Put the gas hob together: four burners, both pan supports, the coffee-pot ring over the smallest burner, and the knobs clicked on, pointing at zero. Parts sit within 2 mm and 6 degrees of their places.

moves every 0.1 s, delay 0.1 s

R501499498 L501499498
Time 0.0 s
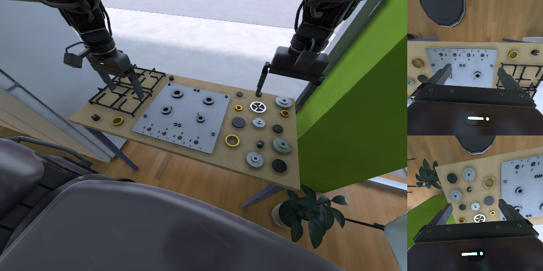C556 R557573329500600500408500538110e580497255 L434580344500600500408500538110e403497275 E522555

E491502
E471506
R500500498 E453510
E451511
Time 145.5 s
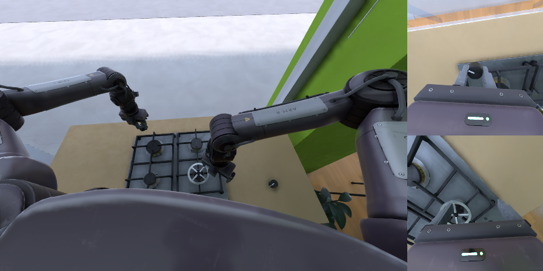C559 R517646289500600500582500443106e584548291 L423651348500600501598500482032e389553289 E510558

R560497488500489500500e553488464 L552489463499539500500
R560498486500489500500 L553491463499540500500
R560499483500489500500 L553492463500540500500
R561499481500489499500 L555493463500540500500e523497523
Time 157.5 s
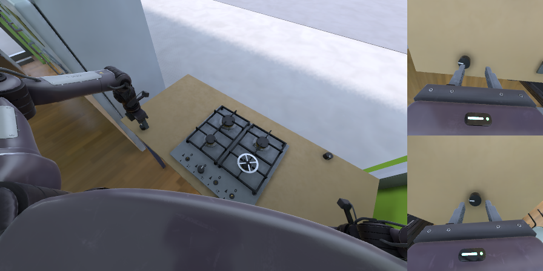C559 R605658235500600500600500493048e613548173 L417656359500600500579500439048e395550297 E510558

L488506508501497500500
hold
hold
hold
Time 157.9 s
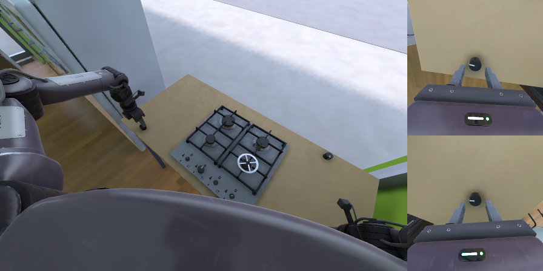C559 R605658235500600500600500493048e613548173 L412658362500600500581500442048e397552299 E510558

hold
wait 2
R501500499
L501499499
hold
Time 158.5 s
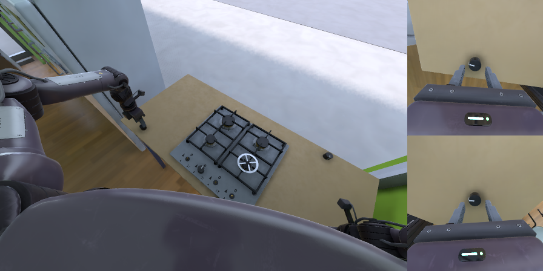C559 R605658235500600500600500493048e613548173 L413658362500600500581500442048e397552299 E510558

R500500499
hold
R500501499
R500507499
R500515500
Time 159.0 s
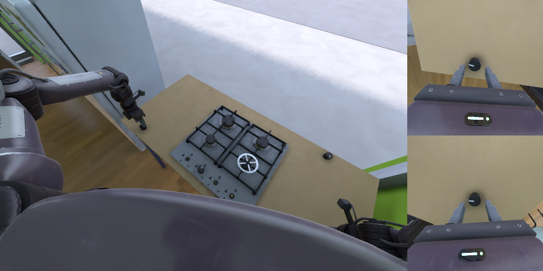C559 R605659235500600500600500493048e613548173 L413658362500600500581500442048e397552299 E510558

R500521500
R499523499e516500521
R499515499e511498517
Re505499507
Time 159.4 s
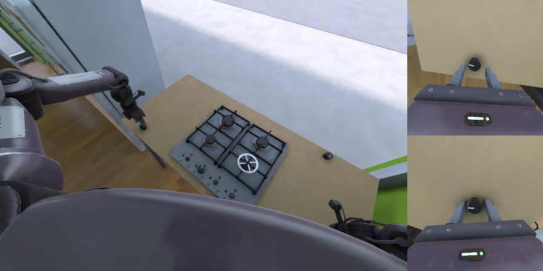C559 R605668235500600500600500493048e618548180 L413658362500600500581500442048e397552299 E510558

hold
R500499498
hold
R500499499500500500474
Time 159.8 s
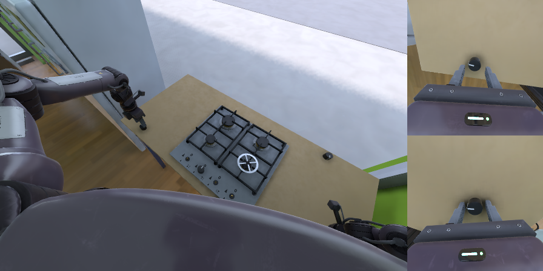C559 R605668235500600500600500493048e619548181 L413658362500600500581500442048e397552299 E510558

hold
hold
hold
hold
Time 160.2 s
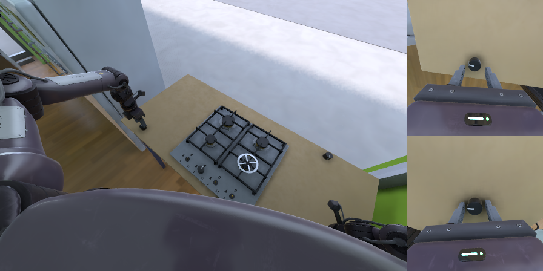C559 R605668235500600500600500493042e619548181 L413658362500600500581500442048e397552299 E510558

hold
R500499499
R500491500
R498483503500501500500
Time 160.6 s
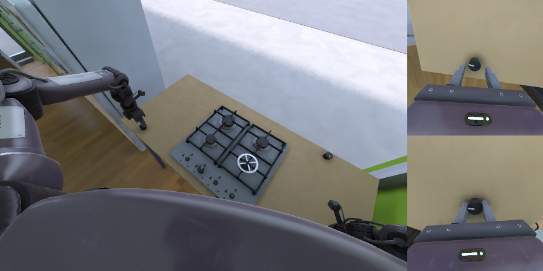C559 R605668235500600500600500493033e619548181 L413658362500600500581500442048e397552299 E510558

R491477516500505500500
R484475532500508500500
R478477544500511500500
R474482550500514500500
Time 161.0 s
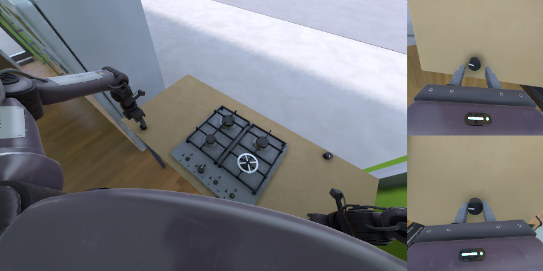C559 R600658246500600501599500484033e621548184 L413658362500600500581500442048e397552299 E510558

R471485552500519500500
R468487550500525500500
R464489547500529501500
R461491545500531500500e499498584
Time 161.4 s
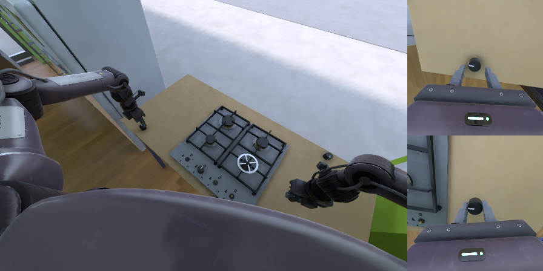C559 R587651268500600500589500454033e631552212 L413659362500600500581500442048e397552298 E510558

R457492542500534500500e490496582
R454494539501536500500
R448496533501539500500
R445497525500541501500
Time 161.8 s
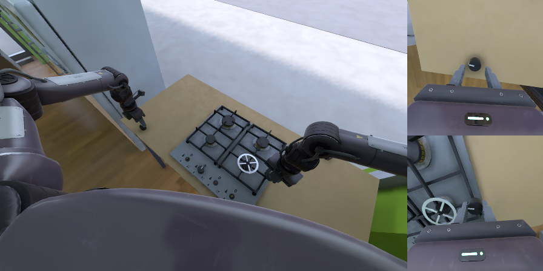C559 R568648286501600500554500416033e627551247 L413658362500600500581500442048e397552298 E510558

R441498516500541501500e461505559
R439500506500542500500e453492559
R440502496501540500500e449492551
R441505488501537500500e448501542
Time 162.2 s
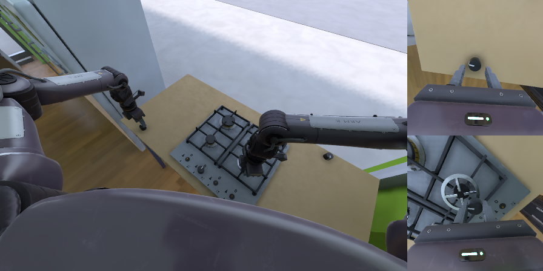C559 R542648292501600500494500400033e610552274 L413658361500600500581500442048e397552297 E510558

R444512481500530501500e448509534
R451518478500522501500e451517525
R465523480500514501500
R479523486500508501500
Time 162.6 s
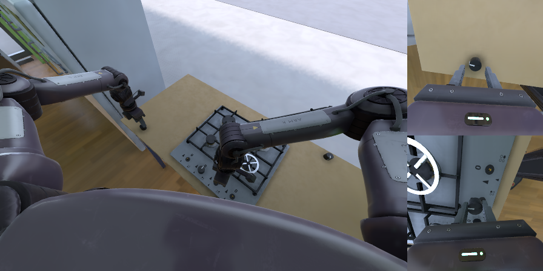C559 R519655285501600500455500411033e587555290 L413658361500600500581500442048e397552298 E510558

R492515493500504501500
R499506498
R501501499
hold
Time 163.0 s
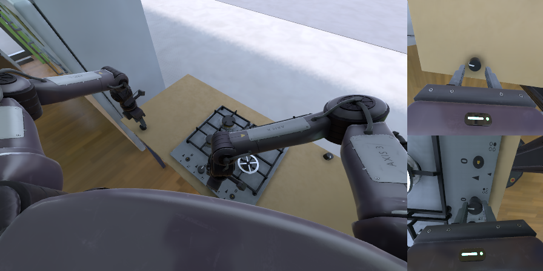C559 R515660283500600500450500413033e581561291 L413658362500600500581500442048e397552298 E510558

hold
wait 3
R502499498
hold
hold
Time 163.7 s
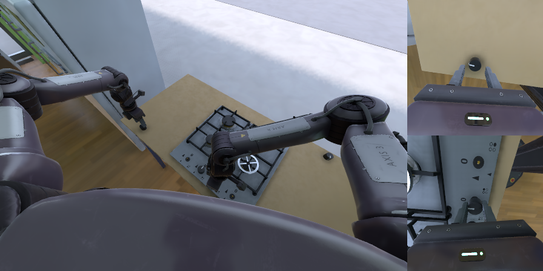C559 R515660282500600500450500413033e582561291 L413658361500600500581500442048e397552298 E510558

hold
R500502500 L500507499
R500505501500501499500 L500515499500500501500
R501508500 L501520498
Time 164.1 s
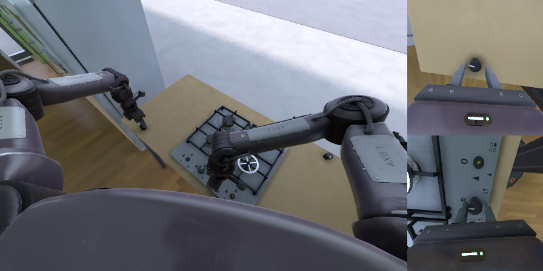C559 R515661283500600500450500413033e581562291 L413661362500600500581500442048e398553298 E510558

R501509499 L501521498
R501506498 L501513498
L501503498
hold
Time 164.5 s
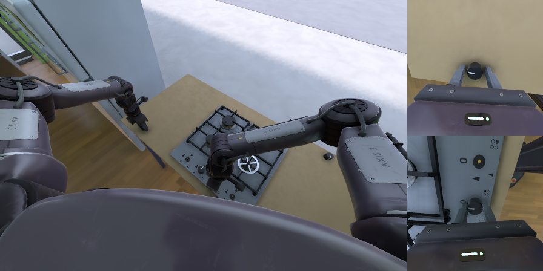C559 R515664282501600500450500414033e580564291 L413668361499600500581500442048e400557300 E510558

hold
hold
hold
L501498499
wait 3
R501504499
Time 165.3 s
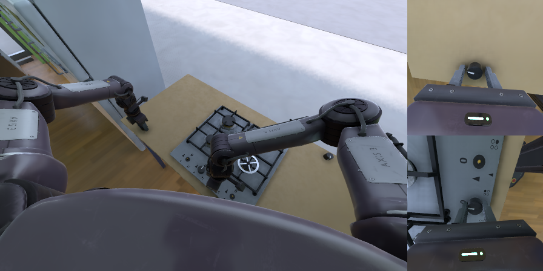C559 R515664283501600500450500414033e580564291 L413668361499600500581501442048e400557300 E510558

R501510499
R501513499500500499500
R501515499
R501511499
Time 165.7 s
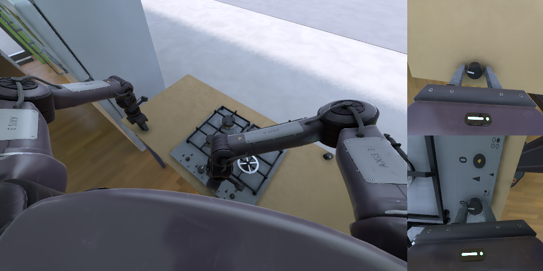C559 R515666283501600500450501414033e580565292 L413668362499600500581501442048e400557300 E510558

R501505499
R501503499
hold
hold
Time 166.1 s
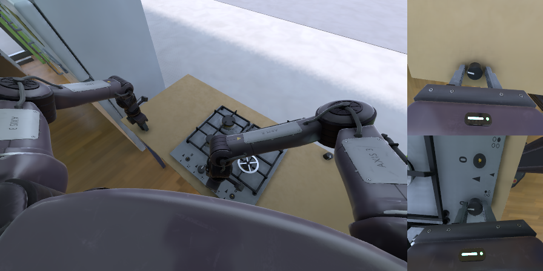C559 R515666283502600500450501413033e580565291 L413668362499600500581500442048e401557300 E510558

hold
R501500499
R501498499
Re500496501
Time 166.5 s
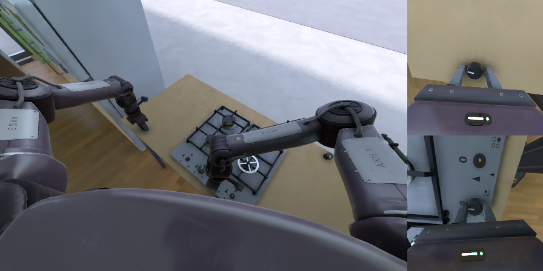C559 R515666283502600500450501413033e580565291 L413668362499600500581501442048e400557300 E510558

hold
hold
R501497499
R501497499500501500516 L501499498500500500474
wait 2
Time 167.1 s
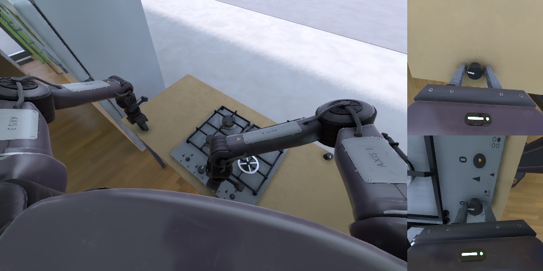C559 R515666283502600500450501414033e579565291 L413668361500600500581500442048e400557300 E510558

L501498499
hold
hold
R501499499 L501498498
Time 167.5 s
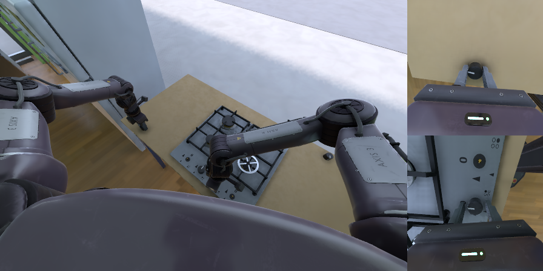C559 R515666283502600500449501414049e579564291 L413668361500600500581500442033e400557300 E510558

R500491499 L501491498
R502480499 L504483496500501500500
R514469501 L517481486500507500500
R529465504e528466493 L531482476500514500500
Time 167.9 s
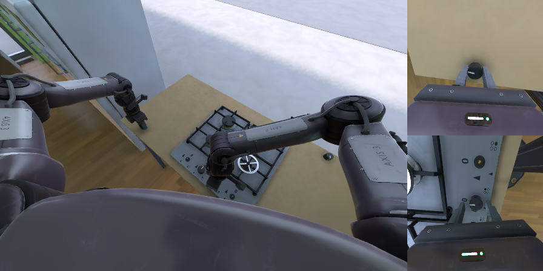C559 R516660283502600500449501414049e581562291 L415664360500600500580500440033e399555299 E510558

R545473508 L542485468500522500500
R557484511e550471473 L547490464500529500500e497497499
R563493513e553484464 L549495463500532500500e503493504
R563498514e550493458 L549497464499533500500
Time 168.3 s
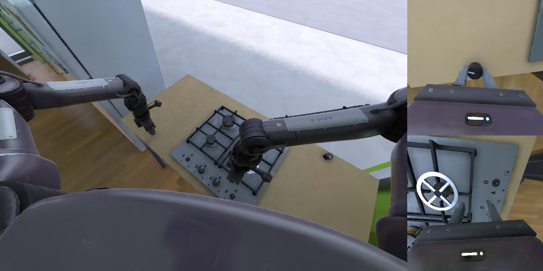C559 R537649288502600500449501414049e598549284 L433659347500600501553501415033e395551296 E510558

R563501513500500500500e543495456 L548498464499534500500e512496512
R563499514e536494456 L548499463500534500500
R563499514e530494457 L548499464500534499500
R563500513e523497461 L548501463499534499500
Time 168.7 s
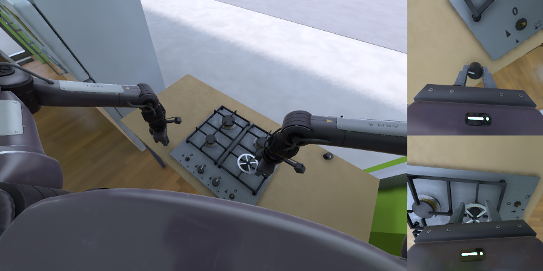C559 R564649294501600500449500414049e618545264 L454658331499600500503500400033e399548300 E510558

R563500514 L548501464500532500500
R563500514 L546502465500528500500
R562500513 L537503472500520500500
R561500513500500500500 L527505479500512499500
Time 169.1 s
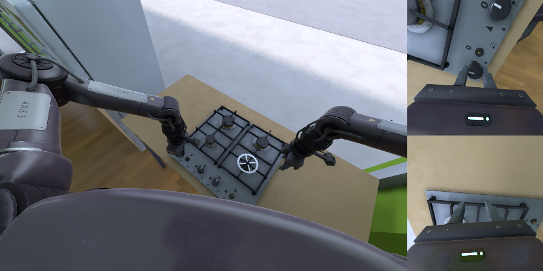C559 R592649301501600500449500414049e626545248 L475659316500600500458500409033e411549308 E510558

R561501513 L514504488500506499500
R561501514 L503502496
R560502514
R561503514501501499500
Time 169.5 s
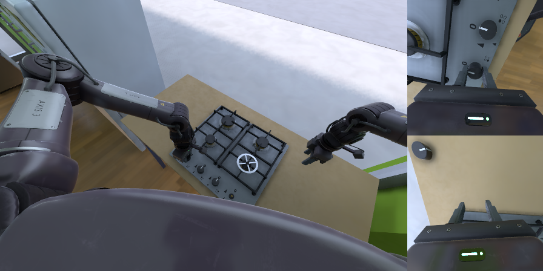C559 R619650307500600500449500414049e628546242 L480660312500600500451500413033e417551311 E510558

R561505514
R559507513 L499500499
R553508512
R545509510e487519531
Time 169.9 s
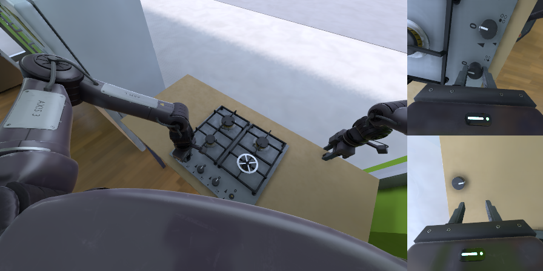C559 R646654313500600500448500415049e626548248 L480661312500600500451500413033e417551311 E510558

R531510507
R517510503
R507505501
hold
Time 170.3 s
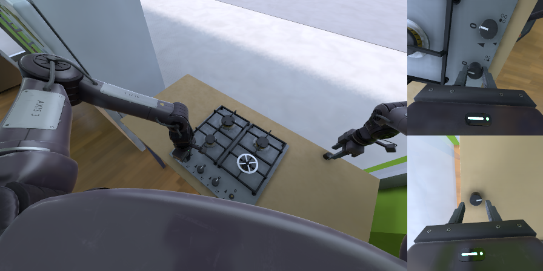C559 R659658316500600500448500414049e621555258 L480660312500600500451500413033e417551310 E510558

R498498498500500500500
hold
R499499499
hold
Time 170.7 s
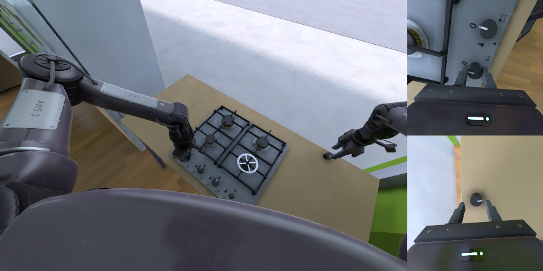C559 R659658316500600500448500414049e621555259 L480660312500600500451500413033e417551311 E510558

hold
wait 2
R497498498 L498500499
R496498498 L497500499
R497498498
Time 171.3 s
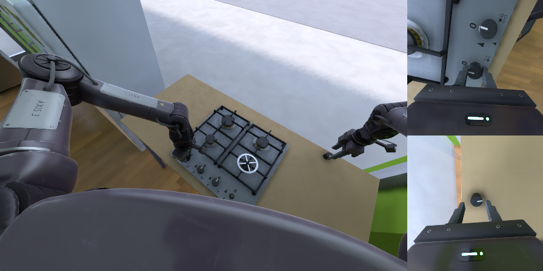C559 R659658316500600500448500414049e621555259 L480660312500600500451500413033e417551311 E510558

hold
hold
R497506497 L499502500
R496515496 L498505501
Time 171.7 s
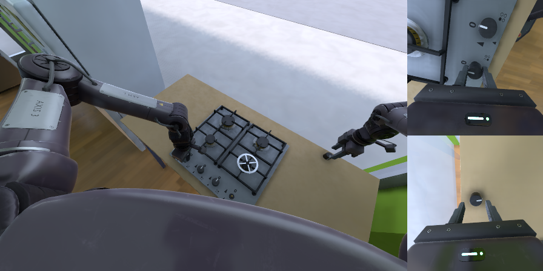C559 R659658316500600500448500414049e621555259 L479660312500600500451500413033e417551310 E510558

R497520496 L498507500500501500500
R498521498 L499508499
R498513499 L499506499500500500500
hold
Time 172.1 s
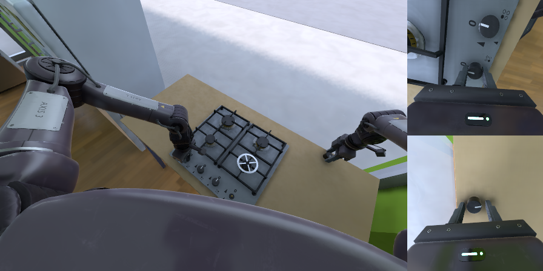C559 R658667315500600500448500414049e619560260 L479664312500600500451500413033e417553311 E510558

hold
hold
hold
L499505499
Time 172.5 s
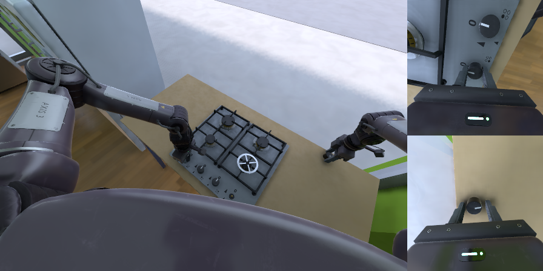C559 R658667315500600500448500414049e619561261 L479664312500600500451500413033e417553311 E510558

L499510499
L499512499
L499515499
R499500500 L498512499
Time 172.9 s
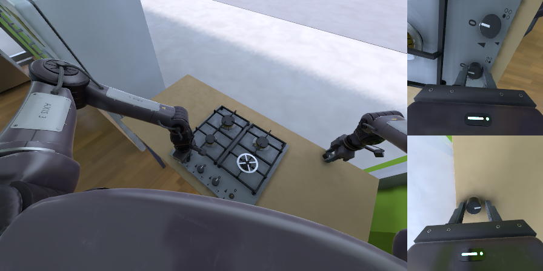C559 R658668316500600500448501414049e619561262 L479666313500600501451501413033e418554312 E510558

L498506499499500500500
L498505499
R498498499
hold
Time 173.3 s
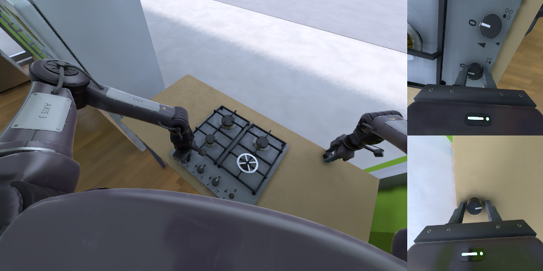C559 R658668316500600500448500414049e618561262 L479666313500600500451500413033e418554311 E510558

hold
L498501499
L498498499
hold
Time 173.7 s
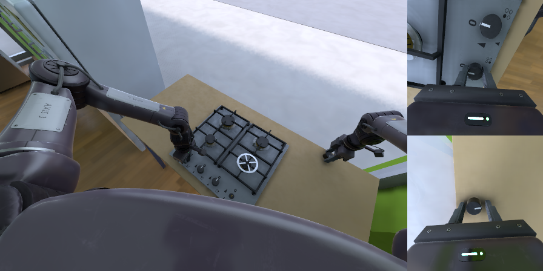C559 R658668316500600500448500414049e618561261 L479666312500600500451500413033e418554311 E510558

hold
hold
hold
R498498499500500501474 L499498499500500500514
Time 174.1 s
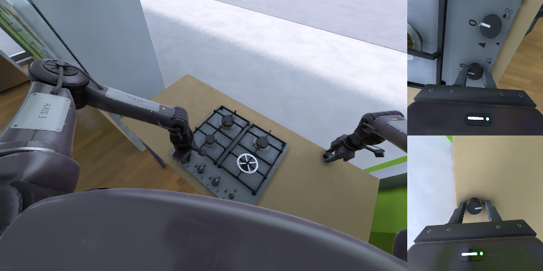C559 R658668315500600500448500414049e619561261 L479666312500600500451500413033e418554311 E510558

hold
R498499498
hold
L499499499
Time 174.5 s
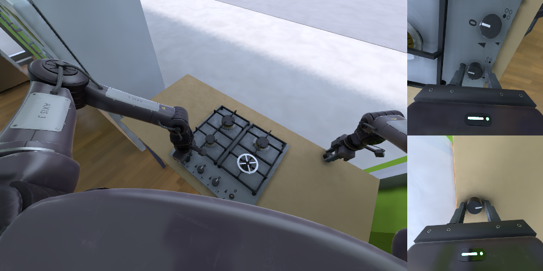C559 R658668315499600500448500414038e618561261 L479665312500600500451500413047e418554311 E510558

hold
R498498499 L499498500
R498490498 L498491499
R495482497500498499500 L498480499
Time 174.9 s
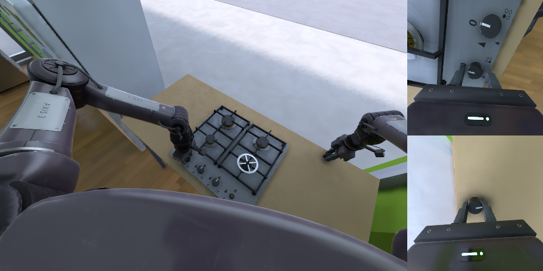C559 R658667315499600500448500414033e618561261 L479664312500600500451500413047e418554311 E510558

R481476492500493500500 L499464499500496500500
R465473486500486500500e518482467 L499453499500490500500e492474497
R454475481501479500500e518484463 L499457498500480500500
R447481479500473500500 L499469498500472500500
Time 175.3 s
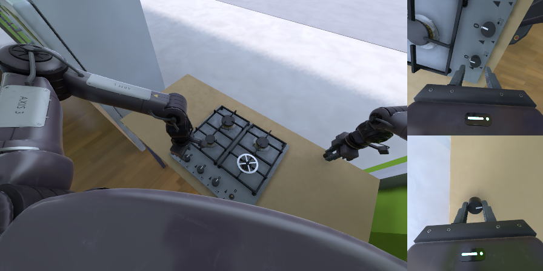C559 R648657311500600500462501407033e625554250 L479648312500600500461500408047e414546309 E510558

R442487479499466501500 L498488499499475500500
R441490479499461501500 L498503501499484500500
R442492479499458501500 L499505501500492500500
R442493478500457501500
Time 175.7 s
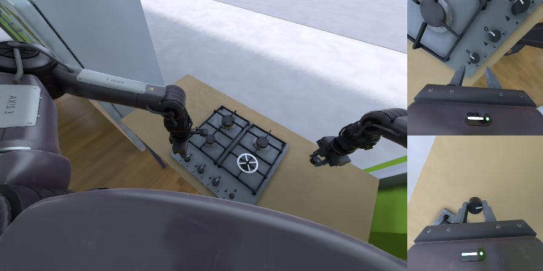C559 R623652303500600500515500401033e629550237 L479644312500600499492499400047e412544308 E510558

R442494477500457501500
R442495476500458500500 L499500498
R441497477500458500500e497497512
R441498478499458500500e496497520
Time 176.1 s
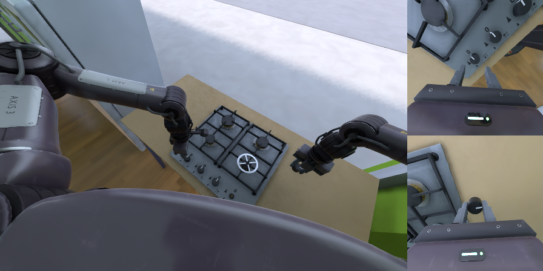C559 R598649293500600500573500431033e630549234 L479644312500600500493500400047e412544309 E510558

R441499479499457501500e494498527
R442501478500457501500e492500532
R443501478500458501500e487499540
R443503477500458500500
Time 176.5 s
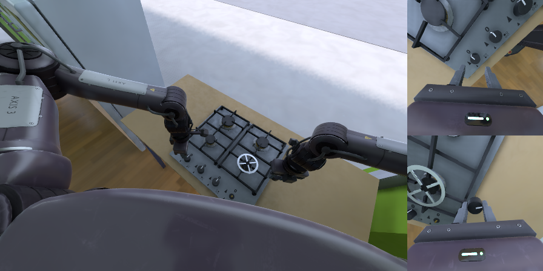C559 R573650284500600499600500491033e628548244 L479644312500600500493500400047e413544309 E510558

R443504478500459500500
R442506479500461500500
R443510479500467501500
R447513479500474501500
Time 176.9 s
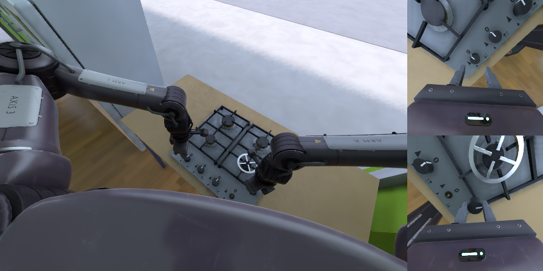C559 R548652274501600499587500550033e616551267 L479644312500600500493500400047e413544309 E510558

R458516483500482500500e455517538
R471516489500488500500
R486511494500494501500
R497505497
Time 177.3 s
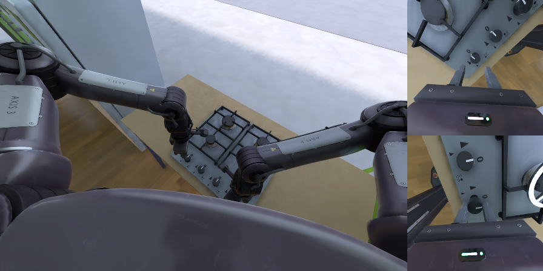C559 R532659268501600499571500570033e597559284 L480645312500600500493500400047e413544308 E510558

hold
R501500499
hold
hold
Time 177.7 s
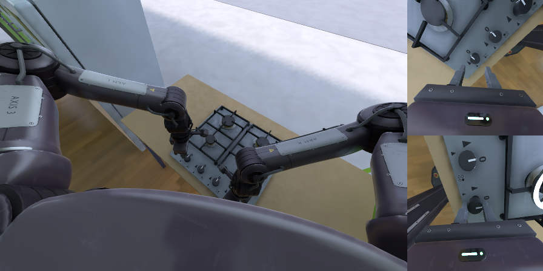C559 R531660268500600499571501571033e596560284 L479645312500600500493500400047e413544309 E510558

hold
hold
R502500500 L501499499
hold
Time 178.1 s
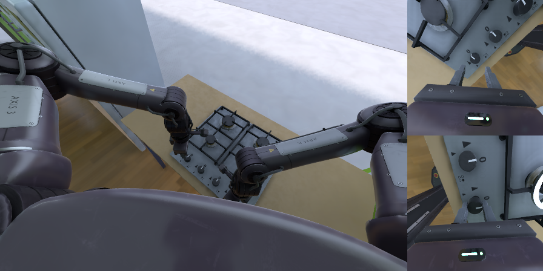C559 R531660268500600499571500570033e596560284 L480645312500600500493500400047e413544308 E510558

L501499499
hold
hold
R500503498
R500506498500501500500
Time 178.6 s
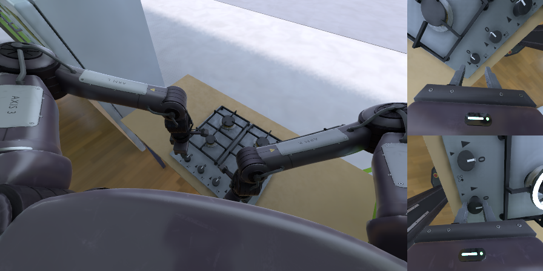C559 R532660268500600499571500570033e597560284 L480645312500600500493500400047e413544309 E510558

R500508498
R501509499
hold
R500501499
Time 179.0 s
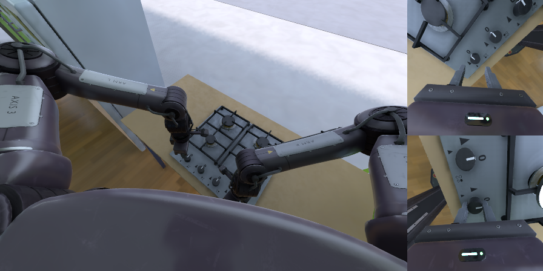C559 R532664268500600499572501570033e596562284 L480645312500600500493500400047e413544309 E510558

hold
hold
R500505499
R500510499
R500512499
